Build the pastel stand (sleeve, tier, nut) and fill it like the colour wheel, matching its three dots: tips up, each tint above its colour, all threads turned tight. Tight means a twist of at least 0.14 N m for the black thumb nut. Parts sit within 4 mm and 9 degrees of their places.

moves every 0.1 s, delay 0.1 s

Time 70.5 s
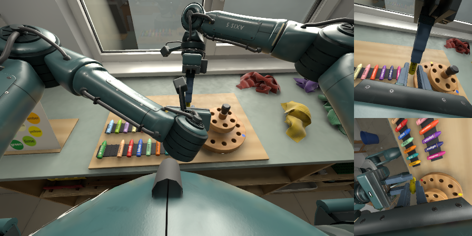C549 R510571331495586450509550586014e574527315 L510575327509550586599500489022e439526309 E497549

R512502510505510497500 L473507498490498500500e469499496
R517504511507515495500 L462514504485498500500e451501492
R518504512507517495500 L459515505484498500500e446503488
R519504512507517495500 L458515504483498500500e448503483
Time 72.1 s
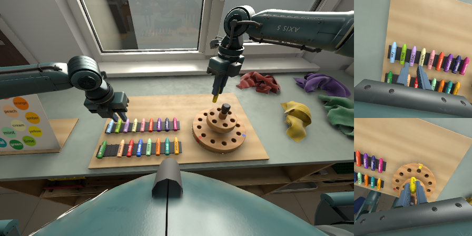C549 R540580350497600496586504551014e599521304 L445597331501599514600498505022e383533280 E497549

R505526503503506498500e503508500 L487519500489499501500
R502518501502503499500e500502501 L496514500494499501500
R500508500e499499501
Re501503500
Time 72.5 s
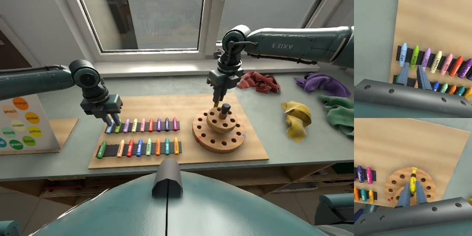C549 R542589352500600500590500544014e599523304 L439604331500600500600500507022e385533282 E497549

hold
hold
L500500500
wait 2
R500507500500501500500 L500508500
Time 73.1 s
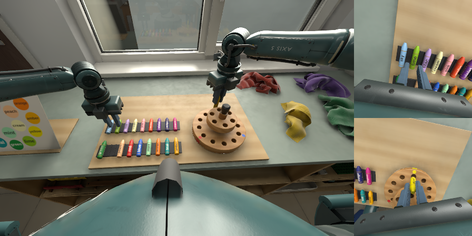C549 R542589352500600500590500544014e600524304 L439604331500600500600500507022e385533282 E497549

R501513501500502500500 L500516500
R501515501 L500518500
R500512500 L500514500
R499512500 L500509500
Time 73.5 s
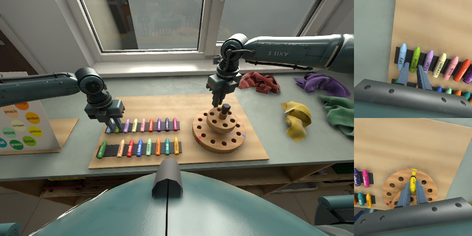C549 R542594352500600500590500543014e599526305 L439610331500600500600500507022e385536282 E497549

R500513500 L500504500500499500489
R500513500
R500511500
R500507500 L499500500500500500494
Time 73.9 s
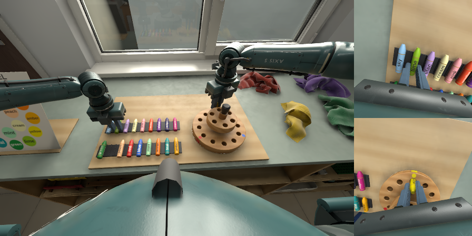C549 R542599352500600500590500543014e599528305 L440612331500600500600500508015e385536283 E497549

hold
hold
hold
hold
R499501500500500500510 L499495500502500500500
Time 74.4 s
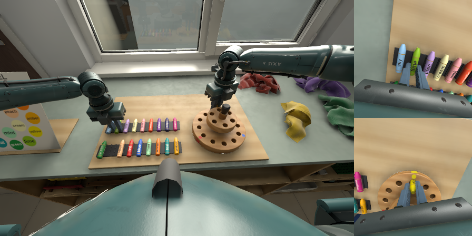C549 R542601352500600500590500543014e599529305 L439612331500600500600500507015e385536282 E497549

R499499500500500500507 L500488500504501500500
R500491500 L506480501507501500500
R500481500500500500506 L513476501510502500500
R497474497499498501500 L521478501513502500500
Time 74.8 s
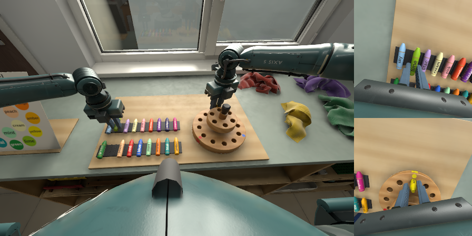C549 R542597352500600500590500543028e599527305 L442604332500599510600500506015e383534280 E497549

R493471495497494502500 L529484499514502499500
R490476492495489503500e497490500 L533486499514502499500
R488485490494486504500e495494502 L534486499515502500500
R486489489493484505500 L534487499515503500500
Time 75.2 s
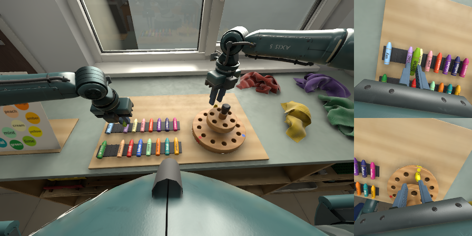C549 R539588349497600495585506553029e599524305 L453598332501596529600498503015e385532282 E497549

R485490489493484505500 L534487498514503499500
R484490488493484505500 L534487498514502499500
R485490488492484505500 L534486499514502500500
R485490488492484505500 L534486499514502500500e526495521
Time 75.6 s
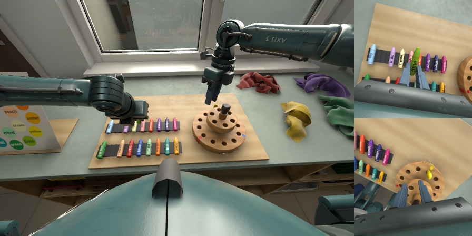C549 R532583344492598483569518570029e596524306 L468592331503587549600498499015e392531289 E497549

R485490488493484506500 L533485498515502499500e529495520
R485490487493484506500 L533485498515503499500e532497519
R486490488493484505500 L534486498514503500500e533498519
R486490488493484505500 L534486498514502500500e536498519
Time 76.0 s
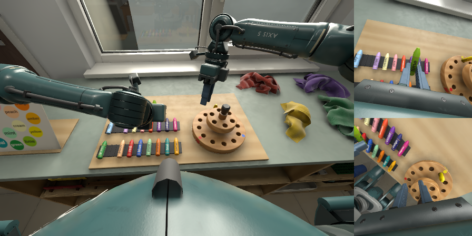C549 R525578338490594468546533583029e590525309 L485585330506573568600498494015e408529301 E497549

R486489488493484505500 L534484498515502500500e540498517
R486489488493484505500 L534484498515502500500e541498515
R485490488493484505500 L533486498514502500500e541498512
R485490489493485505500 L531488498511502500500e537498509
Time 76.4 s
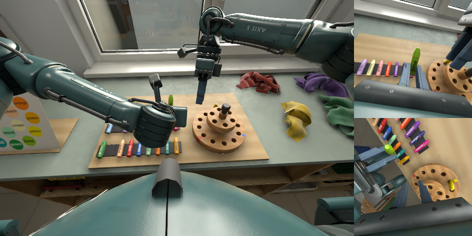C549 R519574334492590458525543587029e585525311 L498579329508559581600499491015e421529306 E497549

R484492491494487504500 L528491497508502500500e532499506
R485495496496492503500 L521495498505501499500e525500503
R486498499 L513498499
R489499500500500500500 L507500500
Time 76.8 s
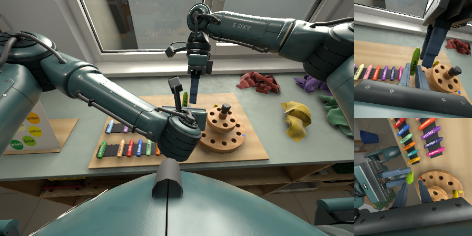C549 R513571331494586450509550586029e578526314 L509576329509550586599500489015e435528309 E497549

R493500501 L504500499
R496500501 L503500499
hold
hold
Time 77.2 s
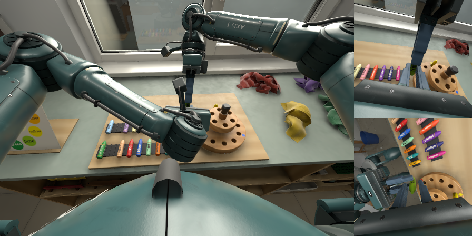C549 R510571331495587450509550586029e575526315 L510576328509550586599500489015e438529309 E497549

hold
R500500501500500500482
R500499501
hold
hold
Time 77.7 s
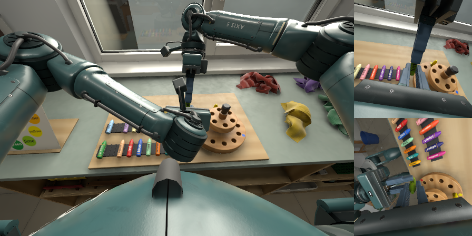C549 R510571331495586450509550586015e574526315 L510576329509550586599500489015e437529309 E497549

R500500500500500500494
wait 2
L500500500500500501510
L500500500500500501507
L500500500500500500500
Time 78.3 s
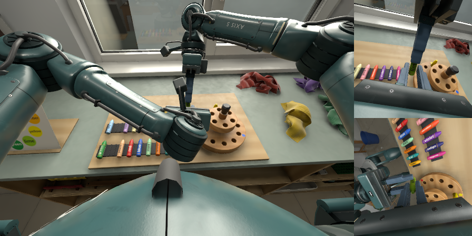C549 R510571331495586450509550586014e574526315 L510576328509550586599500489024e438529309 E497549

hold
R500499502 L499498497
R501499505 L499495491
R508500508502497501500 L487498488496499500500
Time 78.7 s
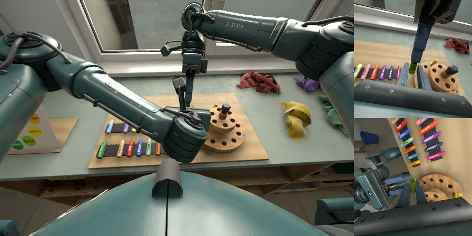C549 R510571332495586450509550586014e574526315 L510575327509550586599500489022e438528309 E497549

R520502510507490502500 L468508487488498500500
R529504512510486503500 L452516488483497501500e447503491
R531505512510484503500 L448518488482497501500e441502485
R531505512510484502500 L449517487481497500500e440503478
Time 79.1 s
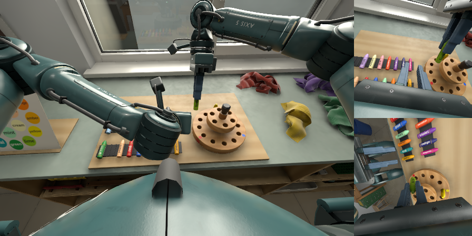C549 R521572337499592460491540591014e581525313 L492580321506567574600499493022e419530305 E497549

R531505512510484502500 L449517487481497500500e439504472
R531504512510485503500 L449516487481497501500e442504467
R531504512510485503500 L449516487481497501500e446504461
R530505512511484503500 L449516486481497501500e449503456
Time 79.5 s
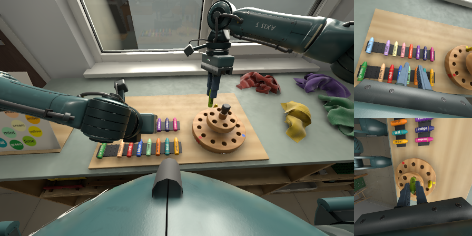C549 R534574342503597474468525591014e591525309 L470587316503585552600498498022e393532291 E497549

R530504512511484503500 L449515486481497500500e455503452
R529504512510485503500 L449514486481497500500
R527506511510485503500 L449515487481497501500
R523514510509486502500 L451517487481498501500
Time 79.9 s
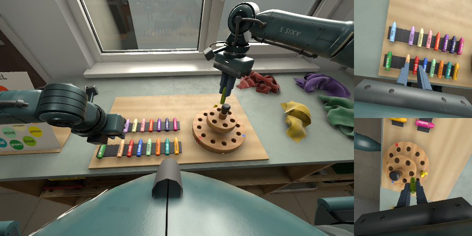C549 R547576347502599490446509584014e602527303 L448594309501596526600498503022e376534270 E497549

R519523508508488502500 L454518487482498501500
R512528506506491502500 L465520490484497501500
R505526503504494501500 L481521494487498501500
R501519501e504504497 L493517497492499501500
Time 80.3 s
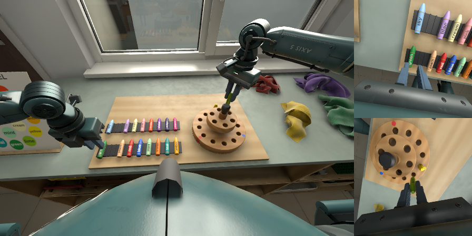C549 R552586350500600499435501576014e607531300 L434601305500600505600499506022e372536260 E497549

hold
hold
hold
R500500500500500500500
hold
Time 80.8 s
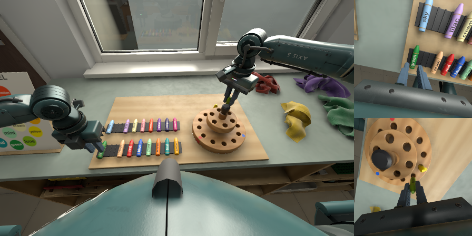C549 R552589350500600500434500575014e608532299 L433604304500600500600500507022e372537261 E497549

hold
R499507499 L500508500
R498514499 L500516501
R498516499 L500518501
R499513500 L500514500
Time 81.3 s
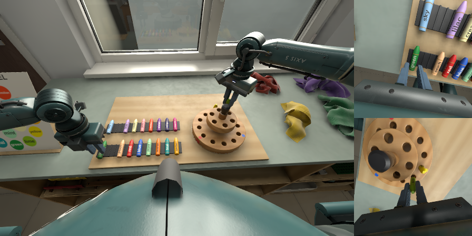C549 R552593349500600500434500575014e608534299 L433609305500600500600500506022e373539262 E497549

R500512500 L500508499
R500512500 L500503500500499500489
R500513500
R500512500
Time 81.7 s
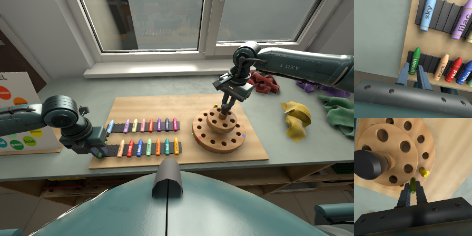C549 R552598349500600500434500575014e608535300 L433612305500600500600500507020e373540262 E497549

R500507500 L500500500500500500494
hold
hold
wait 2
R500501500500500500510 L500493500502501500500
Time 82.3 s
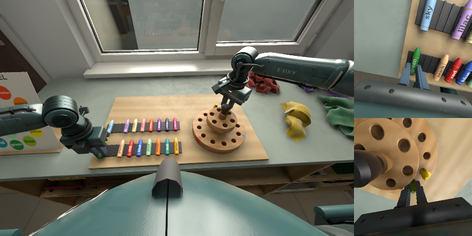C549 R552601349500600500434500575014e608537300 L433612305500600500600500507015e373540262 E497549

R500500500500500500507 L501486501505501500500
R500492500499501500500 L508479504509501500500
R500479500499502500500e499497499 L518475508512502500500e502491505
R500463499499503500500e499484500 L529478511514502499500e507491517
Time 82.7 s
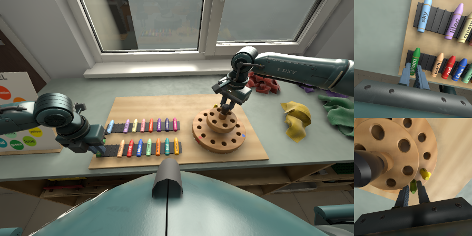C549 R552598349500600499435501576021e608536300 L435605306500600510600500506015e372537261 E497549

R499454498497504500508e497476501 L537483513515503499500
R492456495496506499500 L540485514516503500500
R486466493494508498500 L541485514516502500500
R483478491492511497500 L541486513516502499500
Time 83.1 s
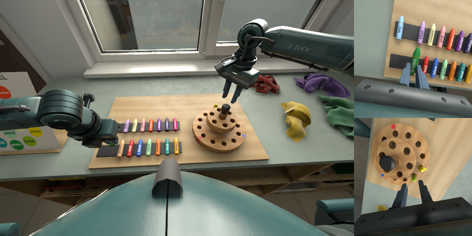C549 R550582348501600496439504579029e606529300 L449598311501596529600499502015e377535271 E497549

R481487489491514497500 L541485514516503499500
R478492488490515497500 L541485514516503499500
R476494487489516497500 L541485513516502499500e539497536
R474496487489516497500 L540484513516502500500e542496534
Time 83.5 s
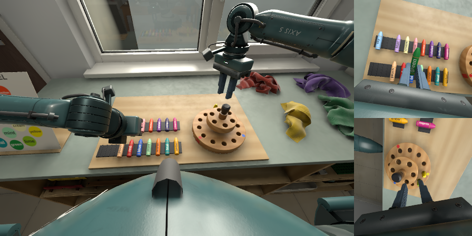C549 R542575344503598483456517588029e598525305 L467591317503586551600498498015e390535288 E497549

R473498486490516497500 L540484513516503500500e543497529
R473498486490515497500e480502509 L541484513516503499500e544498526
R473495486490515497500 L541482513516503499500e545497522
R473495486490516497500 L541482513516502500500e545496520
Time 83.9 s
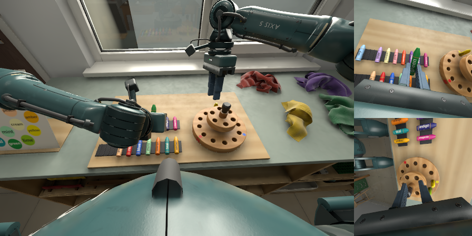C549 R531573338502594467479533592029e589524310 L484583323505571570600498494015e408533301 E497549

R473499487490516497500 L540485512515502500500e546499515
R472497488490515498500 L538486510513502500500e542496511
R473497489491513498500 L533489507510502499500e534498507
R478497494495508499500 L524494503506501499500e525499504
